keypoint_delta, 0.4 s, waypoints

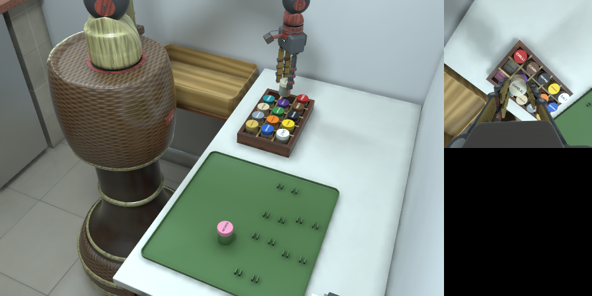R 220 815 1263, -1 100 -1, 35 -1 -94, 39. Camera 1702, 0 66 75, 100 0 0

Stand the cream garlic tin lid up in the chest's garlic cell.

R519515535503499498500500507
